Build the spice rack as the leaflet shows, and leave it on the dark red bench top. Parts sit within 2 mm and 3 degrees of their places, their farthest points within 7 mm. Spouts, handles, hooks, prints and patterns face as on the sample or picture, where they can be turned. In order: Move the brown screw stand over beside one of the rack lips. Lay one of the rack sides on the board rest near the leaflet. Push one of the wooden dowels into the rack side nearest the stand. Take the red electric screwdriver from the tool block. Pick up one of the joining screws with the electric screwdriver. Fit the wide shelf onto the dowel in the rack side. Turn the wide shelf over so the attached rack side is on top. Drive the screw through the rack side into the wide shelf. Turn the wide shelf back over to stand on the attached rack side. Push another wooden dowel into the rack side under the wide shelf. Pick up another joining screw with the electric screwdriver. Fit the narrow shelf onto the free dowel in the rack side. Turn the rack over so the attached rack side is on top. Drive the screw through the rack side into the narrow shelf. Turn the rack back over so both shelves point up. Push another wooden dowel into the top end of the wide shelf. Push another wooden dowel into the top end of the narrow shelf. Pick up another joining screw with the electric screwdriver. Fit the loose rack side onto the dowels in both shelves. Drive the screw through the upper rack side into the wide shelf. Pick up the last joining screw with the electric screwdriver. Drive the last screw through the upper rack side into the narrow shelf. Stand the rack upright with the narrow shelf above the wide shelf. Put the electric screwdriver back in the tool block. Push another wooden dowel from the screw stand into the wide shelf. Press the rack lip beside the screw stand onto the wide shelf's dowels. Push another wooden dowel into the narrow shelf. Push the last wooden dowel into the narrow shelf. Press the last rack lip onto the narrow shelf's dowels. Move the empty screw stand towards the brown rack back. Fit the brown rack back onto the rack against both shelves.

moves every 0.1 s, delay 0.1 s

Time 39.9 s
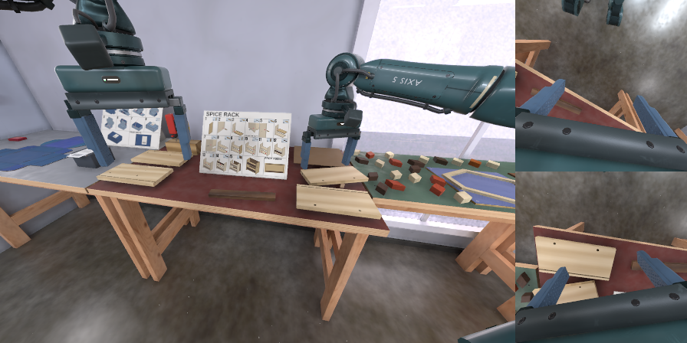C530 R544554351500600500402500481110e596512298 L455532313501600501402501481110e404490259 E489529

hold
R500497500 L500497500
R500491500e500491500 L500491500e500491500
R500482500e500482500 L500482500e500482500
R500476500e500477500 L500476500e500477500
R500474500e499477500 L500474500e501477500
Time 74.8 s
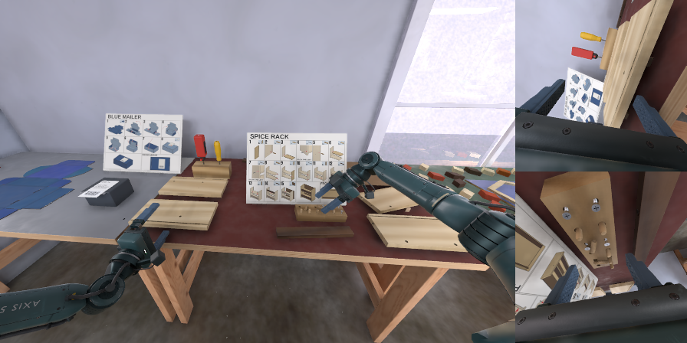C530 R557606374438578504495501400076e605564298 L422603351508499600499600501110e374557256 E489529

hold
L500501503
L500502506
L500502510
L500503514500499499500
L501503518
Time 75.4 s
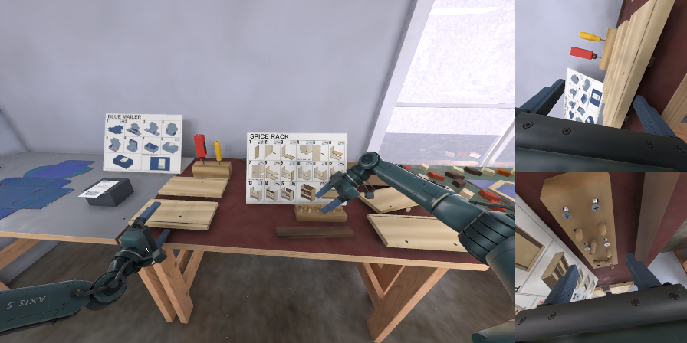C530 R557606374438578504495501400076e605564298 L421604355508499600499600501110e376558259 E489529

L502502521
R500500500 L501501523
L501501524
L502501524500500500500
L502501522
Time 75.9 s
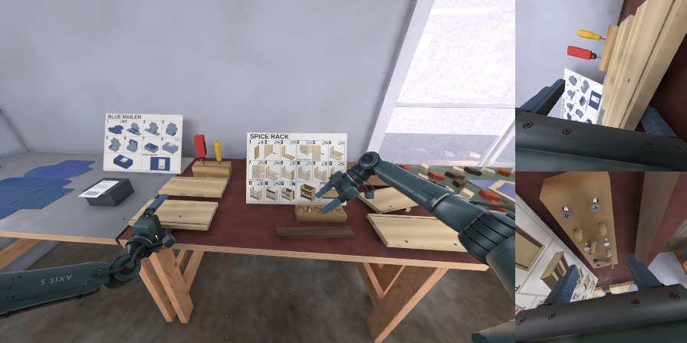C530 R557606374438578504495501400076e605564298 L422604365507500600500600500110e379559265 E489529

L501501518
L501501512
L501501506
hold
hold
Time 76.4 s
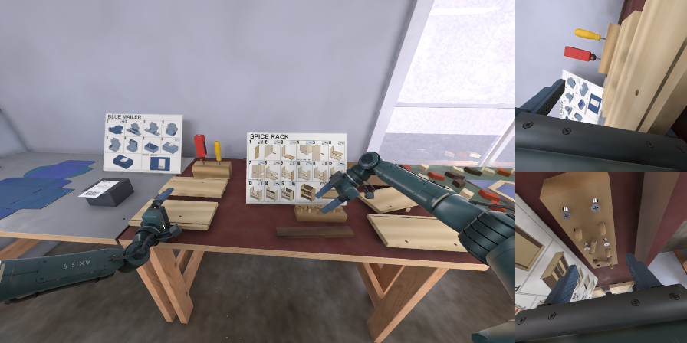C530 R557605374438578504495501400076e605564298 L423604373507500600500600500110e383560269 E489529

L500501500500500500460
L500501500500500500460
L500501500500500500460
L500499500500500500460
L500496500501500500460
L500497500501500500460
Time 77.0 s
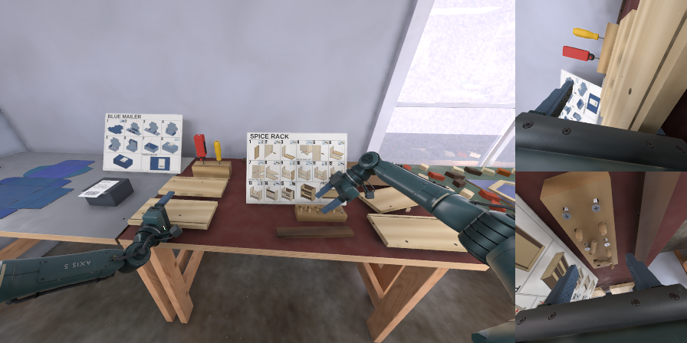C530 R557606374438578504495501400076e606564298 L423605373507501600499600500082e384560269 E489529

L500498500500500500460
L500498500500500500460
L500498500500500500460
L500500500500500500460
L500499500501500500463
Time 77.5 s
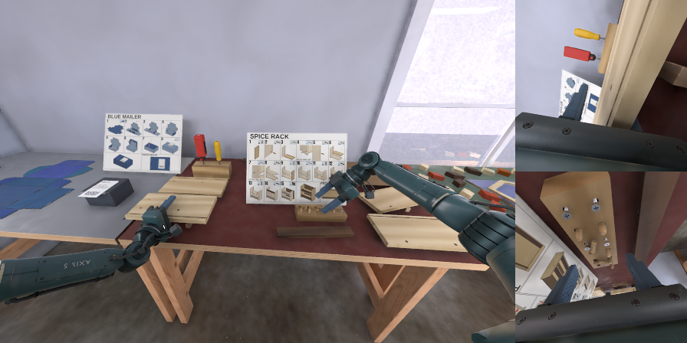C530 R557606374438578504495501400076e605564298 L423605373507500600499600500032e383560269 E489529

hold
L500499500
hold
hold
hold
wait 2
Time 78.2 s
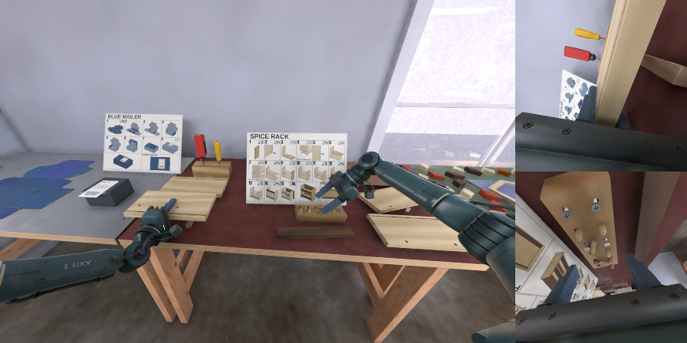C530 R557606374438578504495501400076e606564298 L423605373507500600500600500016e383560269 E489529

L500498500
hold
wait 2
R496497496503496502468 L508495494500503500500e497493498
R490493492506491505500 L518490487500507500500e495489497
R485489487509486509500 L530485479500512500500e492488493
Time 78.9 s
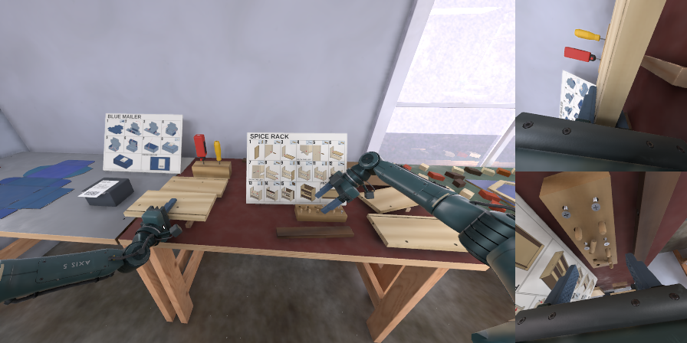C530 R556605373437577503498502400073e606564297 L424604372509500600500600500016e383559269 E489529

R480486483511482512500 L538481474500515500500e490490489
R477484481512479513500 L543478470500517500500e490489488
R476483480513478513500 L545477469501517500500e492488491
R476484480513478514500 L545478468501517500500e495490494
R476484480513479514500 L546479468500518500500e495490494
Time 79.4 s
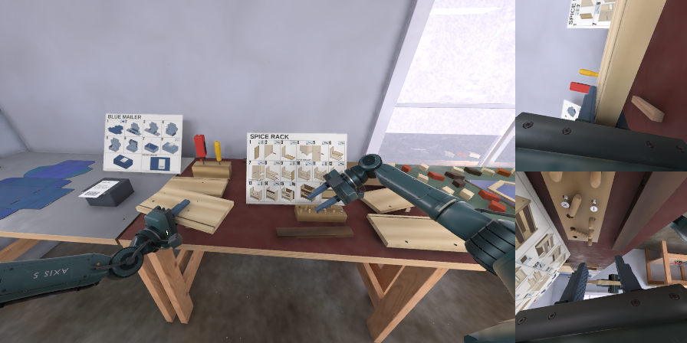C530 R545598364423563494528525407044e607567295 L444594358535500594500600500016e378553264 E489529

R477483479513479514500 L545477467500518500500e497490496
R477483479514479514500 L545477467500518499500e498490498
R478483480514480515500 L544479467500517499500e500490501
R478483480514483516500 L544478467501517500500
R477483480516486518500 L544478466501518500500
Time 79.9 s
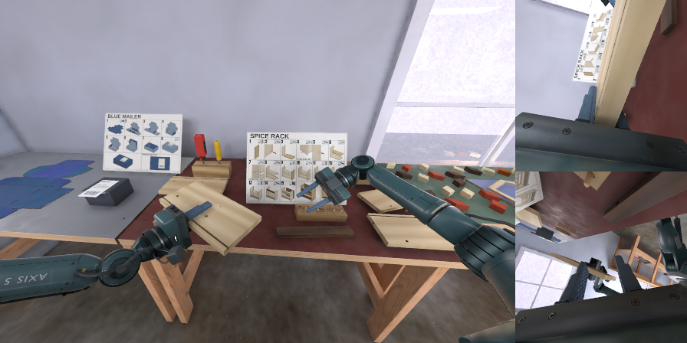C530 R533588353414545476549557433044e605571296 L468582341563500577500600500016e377547263 E489529

R477483480516488520500 L543478467500517500500
R478482481516489521500e496512497 L539480470500515500500
R478482481516489521500 L533483474500513499500
R478482481516489520500e487519499 L521489483500509499500
R478483480517489520500e478528500 L510495492500505500500
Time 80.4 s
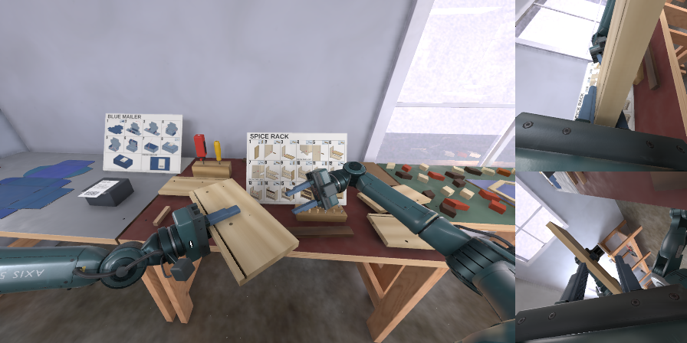C530 R521579343409522465534588466044e602578294 L490572324583500555500600500016e380543267 E489529

R479483480516489520500e472532500 L504498497
R481484481515489520500e469529501
R485488485512492516500e475520501 L500499500
R490492490508495511500
R495496495504497505500
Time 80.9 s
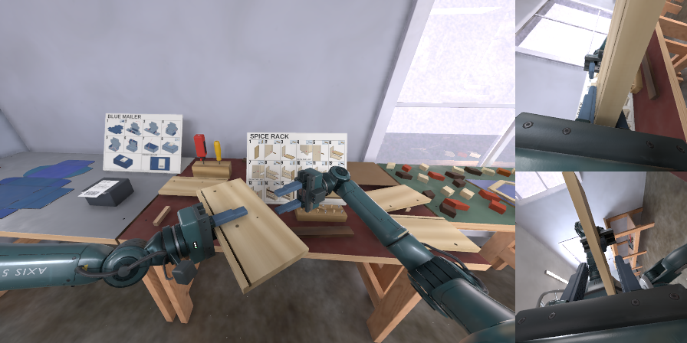C530 R511571333413502451504600497044e589592294 L493571322586500552500600500016e381543268 E489529

hold
hold
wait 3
L500500500
L500500500501500499500
hold
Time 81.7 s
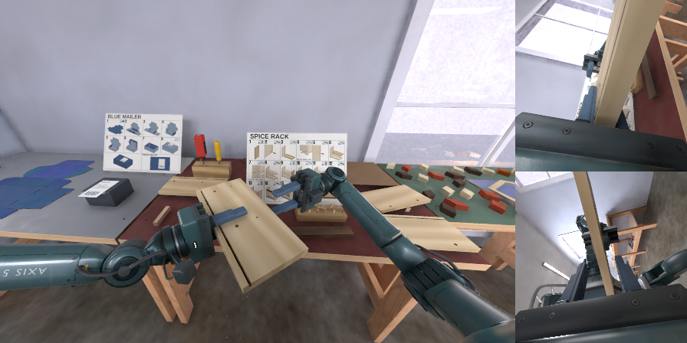C530 R509570332414500449499600501044e587593294 L492571322586500552500600500016e381543268 E489529

hold
L500499500500500500500
hold
R499500499
R497500498
R493500496 L500499499
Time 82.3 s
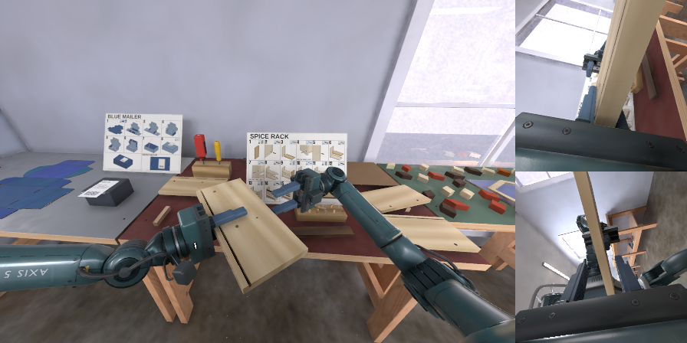C530 R509570331414500449499600501044e587593294 L492571322586500552500600500016e381543268 E489529

R490500494
R487501492499500500490
R485501491
R484500491500500500500
R485500490
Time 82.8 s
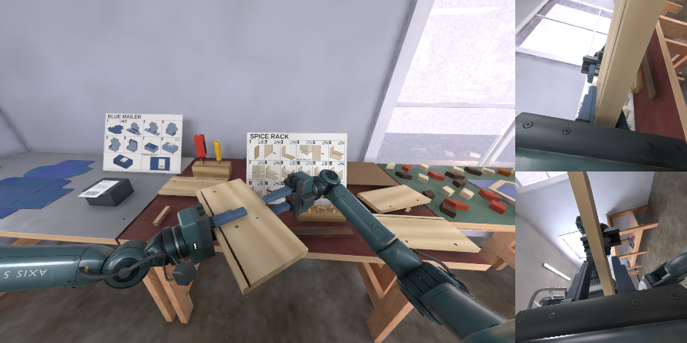C530 R502570327414500449499600500034e585595294 L492571322586500552500600500016e381543268 E489529

R487500491
R490500494
R495500497
R498500499
hold
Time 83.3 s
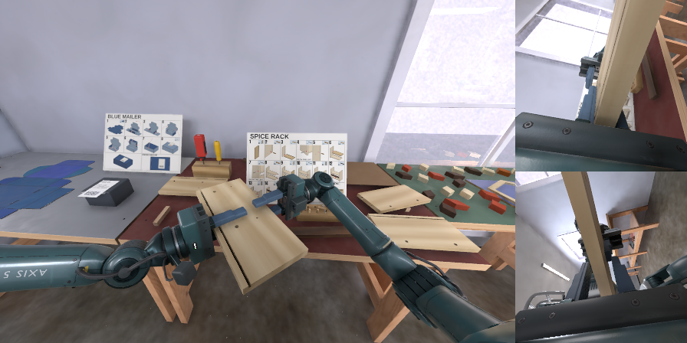C530 R497570325414500449499600500034e583597293 L492571322586500552500600500016e381543268 E489529

R500500500500500500466
hold
hold
hold
hold
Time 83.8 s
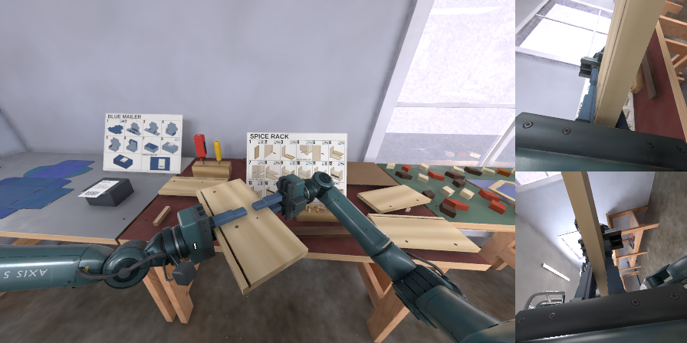C530 R497570325414500449499600500016e583597293 L492571322586500552500600500016e381543268 E489529

hold
L500499500
hold
hold
L500500500500500500520
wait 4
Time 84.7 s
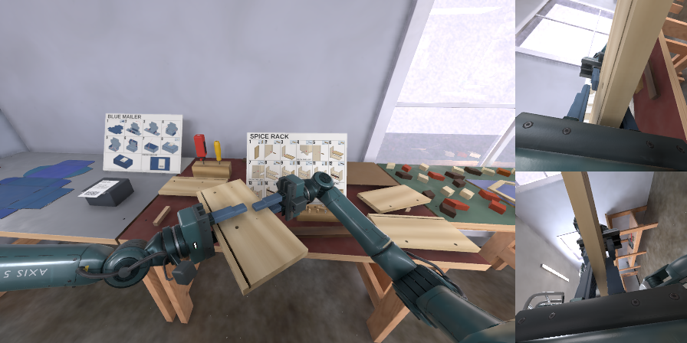C530 R497570325414500449500600500016e583597293 L492571322586500552500600500036e381543268 E489529

hold
R501498501 L497500498
R504499502 L491500494e492498490
R507499503 L482500488e485500479
R510499505 L473500483e478504466
R511499506e506496501 L467501481e477505458
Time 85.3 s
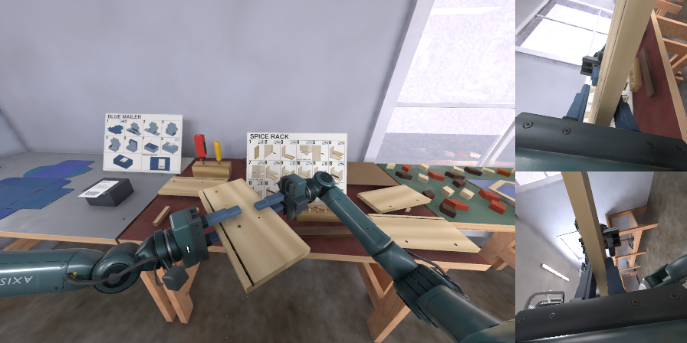C530 R499570326414500449500600500016e584596293 L487571319586500552500600500036e375544259 E489529

R509499505 L464503481e479503455
R505499503 L465510484e484500460
L464520488e489502466
L463528492500500499500e492506472
Re500501500 L463533494e494512475
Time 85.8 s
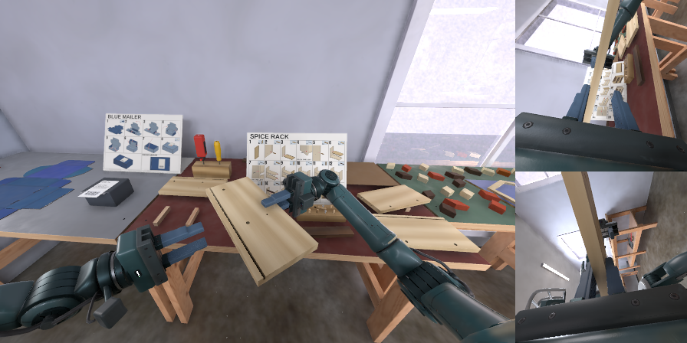C530 R503570328414500449500600500016e586595294 L469576311586500552500600500036e367545241 E489529

L463536495e497513480
L463537495e498507487
L469531496e499505492
L478522497e499506493
L487514498e500506496
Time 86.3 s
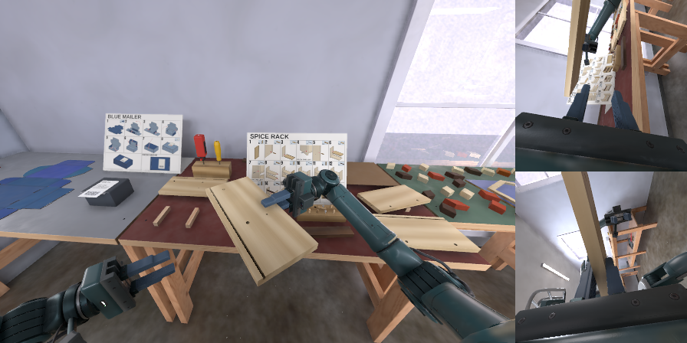C530 R503570328414500449500600500016e586595294 L449595307586499551501600500036e365550231 E489529

L495505500
hold
L500500500
hold
B498502500
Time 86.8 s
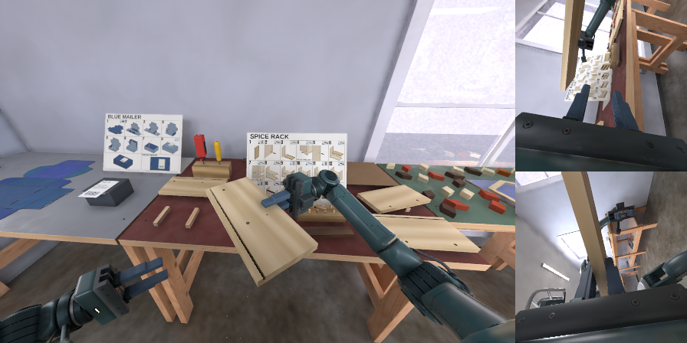C530 R503571328414500449500600500016e586595294 L447598307586500551501600500036e365551230 E489529

B491508500
B482516499
B474524499
B469529499
B468530499
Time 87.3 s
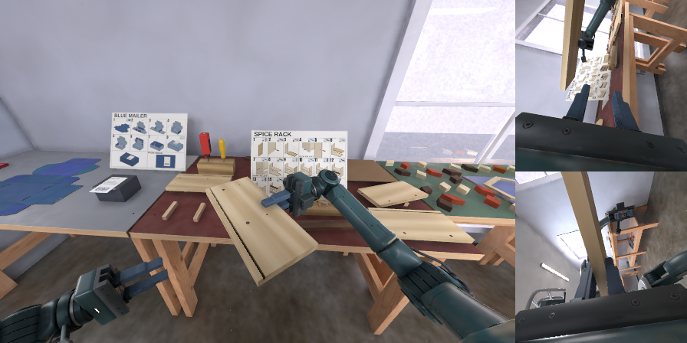C530 R503570328414500449500600500016e586595294 L447598307586500551501600500036e365551230 E489529

B469529498
B474525498
B481517499
R501500501 B490509500
hold
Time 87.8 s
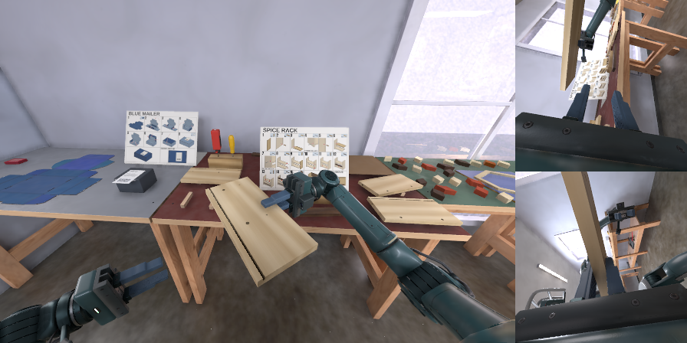C530 R503570328414500449500600501016e586595295 L447598307586499551501600500036e366551231 E489529

hold
hold
hold
hold
R500500500500500500500
Re503497501
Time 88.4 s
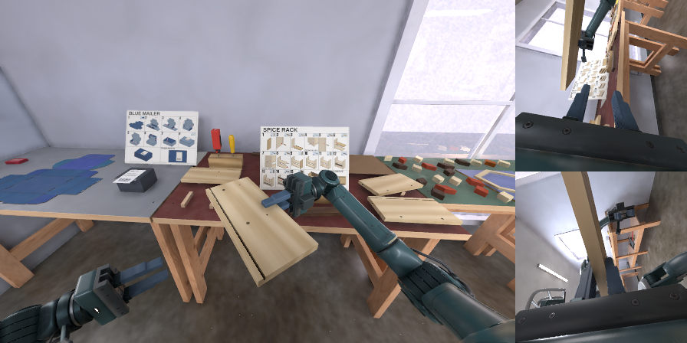C530 R503571328414500449500600500016e586595294 L447598307586500551501600500036e365551230 E489529

Re507493502
Re510490502
R498497500500502501500
R492492502500506501500
R484486505499511500500e498506497
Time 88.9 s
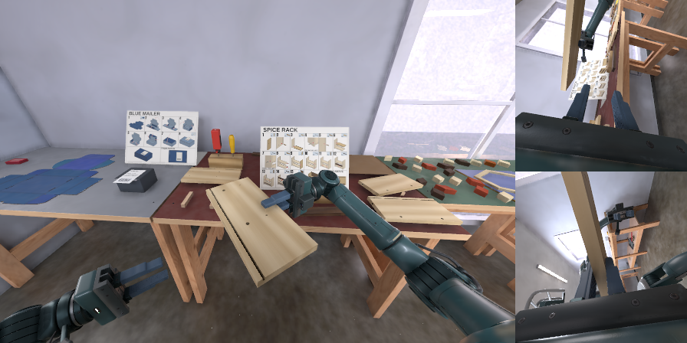C530 R502570328413501451500600501016e589592294 L447598307586500551501600500036e365551231 E489529

R475478509499517500500
R469472511500522501500
R468470511500524501500
R467469512500525501500
R467469512500525501500
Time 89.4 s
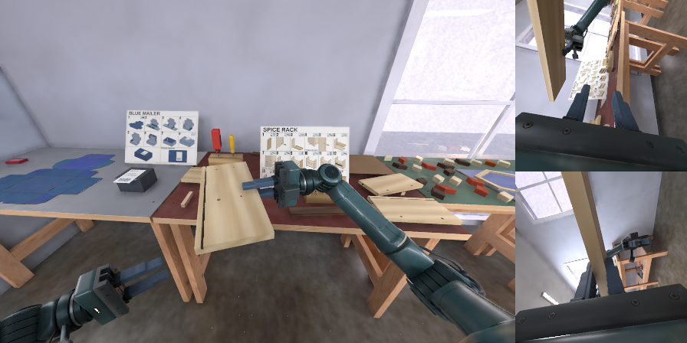C530 R489559332402501482501600500016e590592294 L447598307586500551501600500036e365551230 E489529

R470470512500524500500
R475474509501520501500
R479478507501517501500e495478517
R482484507501517501500e487490513
R488495509501518501500e481509505
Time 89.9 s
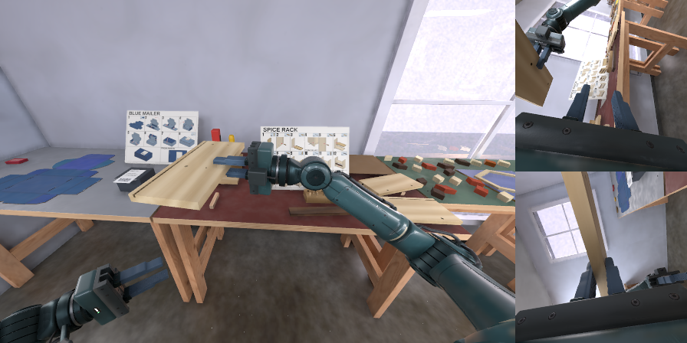C530 R474545338403502523502600500016e589581302 L447598307586500551501600500036e365551230 E489529

R493506512500519501500
R501521515500521501500
R509535517501524501500
R515545518501525501500
R516546518501525501500
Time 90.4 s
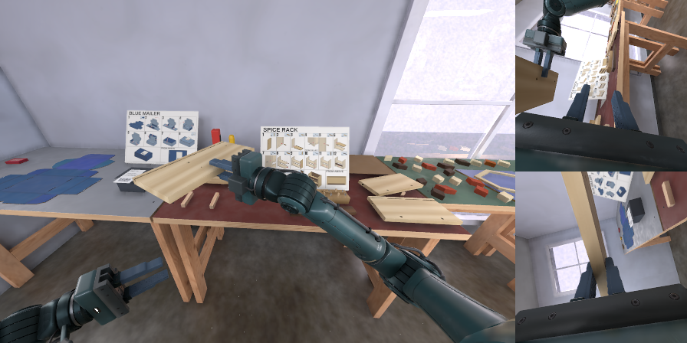C530 R472553345419501558501600499016e577595297 L447598307586500551501600500036e365551230 E489529

R516547517501525500500e471545450
R516547517501525500500
R516548517501525500500
R517548516501525500500
R517548514500525500500
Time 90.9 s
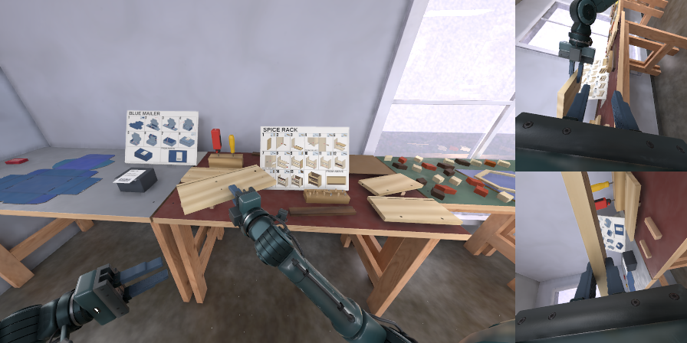C530 R481578355455500589499600500016e561618271 L447598307586500551500600500036e365551230 E489529

R516548513500525499500e469507470
R514547512500523499500e485501494
R513543511501521500500e492498507
R510535508501515500500e494498507
R506527504501509500500e496498503
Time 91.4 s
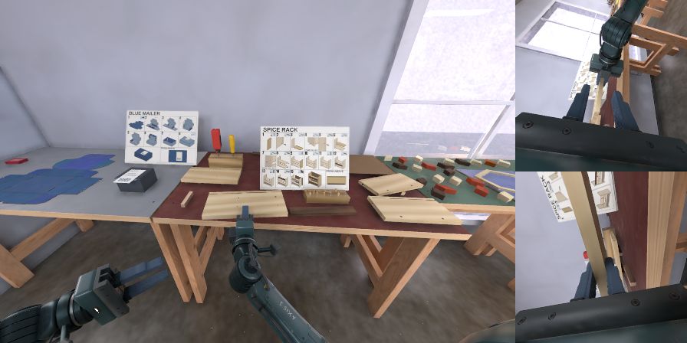C530 R490604362499501600499600499016e547621259 L447598307586500551500600500036e365551230 E489529

R503519501501504500500
R501512500
R500506500
hold
hold
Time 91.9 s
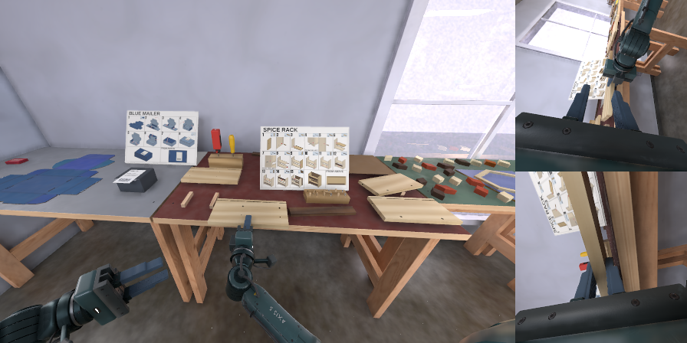C530 R492614363507500600499600500016e546621260 L447598307586500551501600500036e365551230 E489529

hold
hold
hold
R500498500
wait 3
R500501500
R500503499502500499500
R500506499
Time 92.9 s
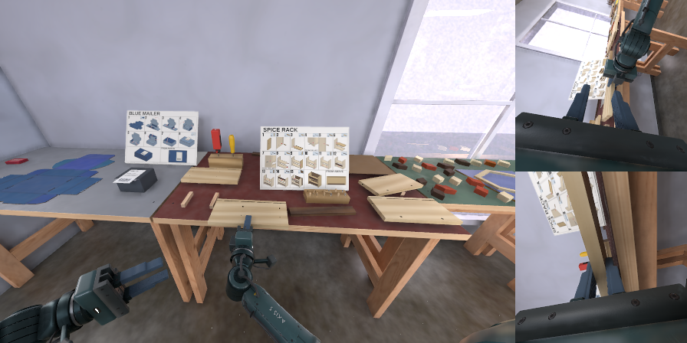C530 R492615363507500600499600500016e546621260 L447598307586500551501600500036e365551230 E489529

R500508499
R500508499
R500507499
R500506500
R500504500
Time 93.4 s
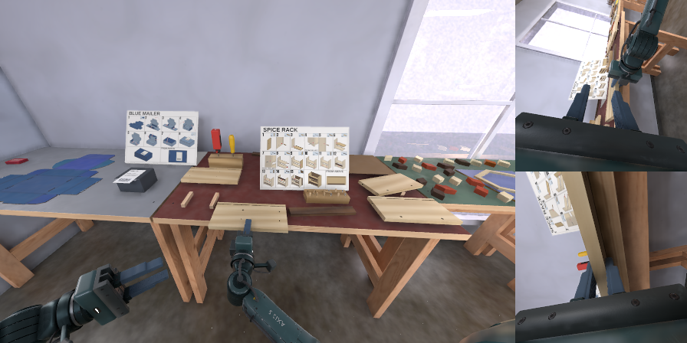C530 R492619363507499600500600501016e546621260 L447598307586500551501600500036e365551230 E489529

R500502500
hold
hold
R500500500501500500500
hold
R500500500500500500500
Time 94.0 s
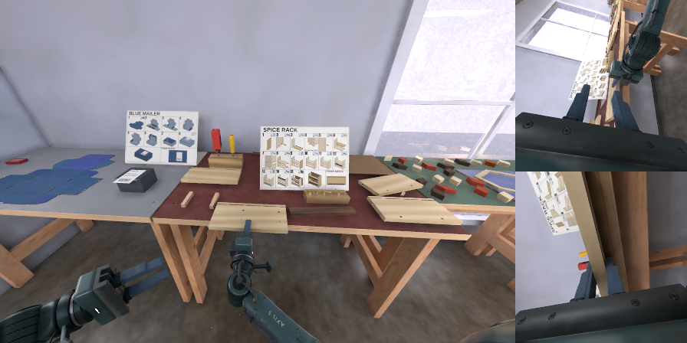C530 R492619363507498600499600502016e546621260 L447598307586500551501600500036e365551231 E489529

hold
R500500500499500500520
hold
hold
hold
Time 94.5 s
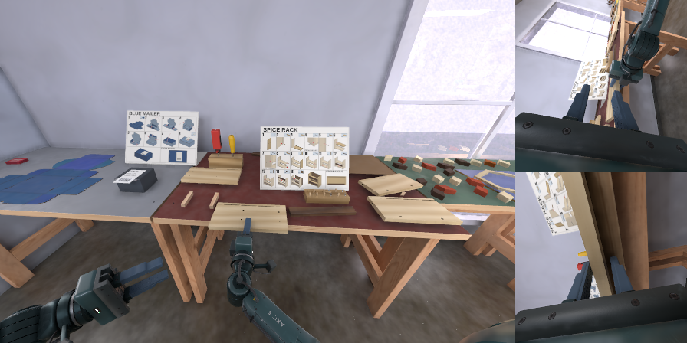C530 R492619363507499600499600501035e546621260 L447598307586500551501600500036e365551231 E489529

R500501498
R500502492
R500502484499500499500e506502493
R499502475498500498500e512502493
R500504472496500495483e514502494
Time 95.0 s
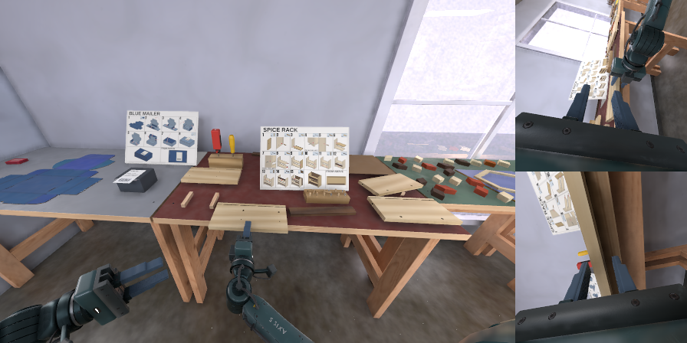C530 R491620356507500600501600500036e549622258 L447598307586500551501600500036e365551231 E489529

R503507477493500490500e511503491
R506510484489500485500e506503490
R508511489486500481500
R509513492485500479500
R509513493485500479500
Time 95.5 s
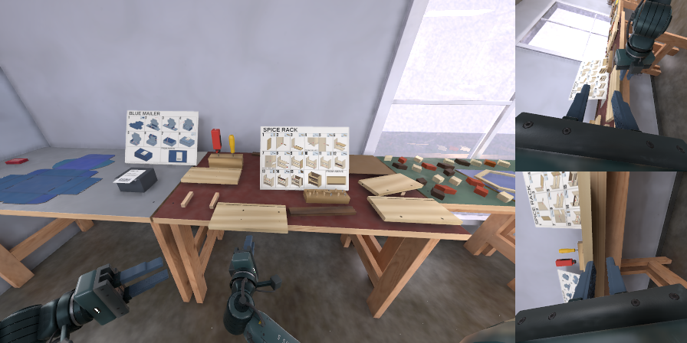C530 R494624348509516598525595482019e552623254 L447598307586500551501600500036e365551231 E489529

R510513493485500479500e501499504
R510513493484499478500e502499507
R511513493484498479500
R510513492483496480500
R509512492483494481500
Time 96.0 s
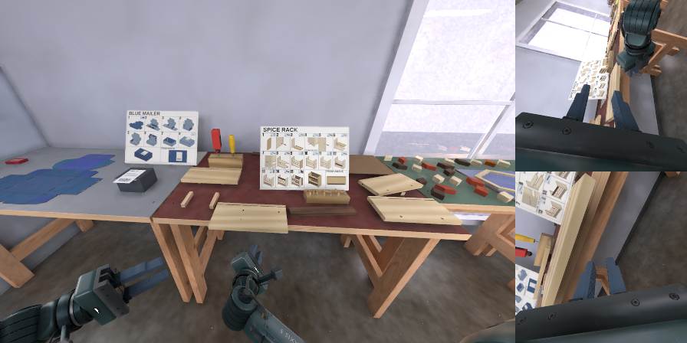C530 R500632343518542589562566457019e553623255 L447598307586500551501600500036e365551231 E489529

R509512492483493482500
R509513492482492482500
R509513491481491483500
R510512491482491483500
R510512492482492483500
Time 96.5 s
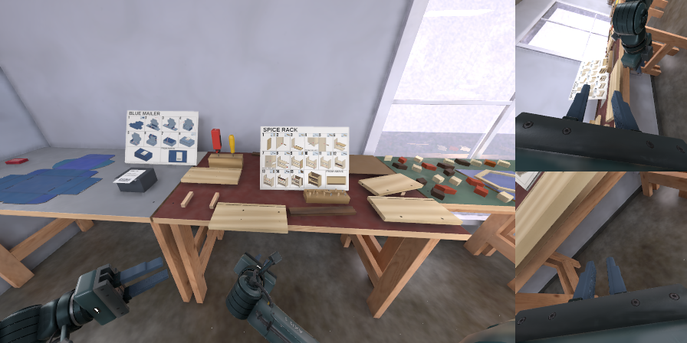C530 R505639339523563575584526453019e554622258 L447598307586500551501600500036e365551231 E489529

R509511493484493485500
R506508494488494489500
R504504496493496493500
R502502498
R501501500499500499500
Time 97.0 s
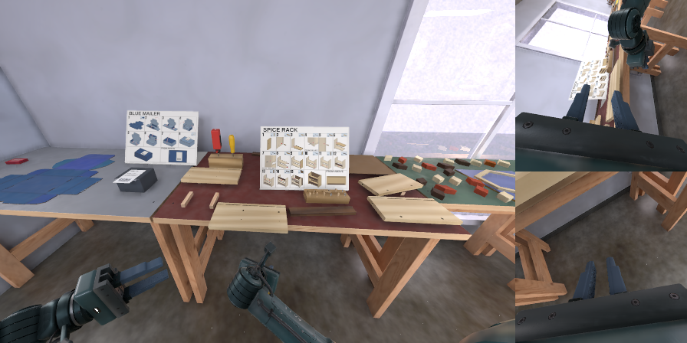C530 R508643336528571564591501458019e554621261 L447598307586500551501600500036e365551230 E489529

hold
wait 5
L500499500
R499496499e500495500 L500495500e500495500
R499490499e500489500 L500490500e500489500
R500483500e500482500 L500484500e500483501
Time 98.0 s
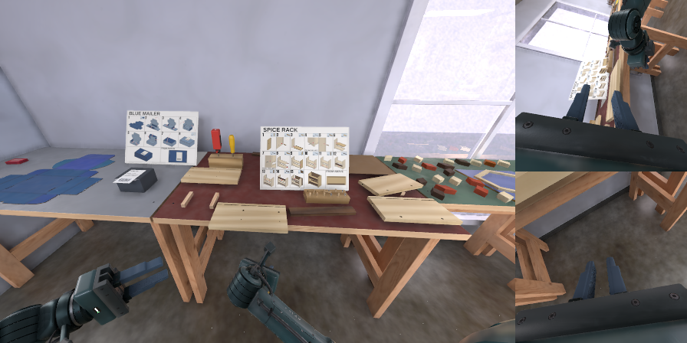C530 R508643336529571564591501458019e554621261 L447597307586500551501600500036e365551230 E489529

R500479500e500479500 L500479500e500479500
R500474500e500478501 L500474500e500477498
R500473500e499479501 L500473500e499477497
R500476501e499479501 L500476500e500478498
R500479500e500479500 L500479500e500479500
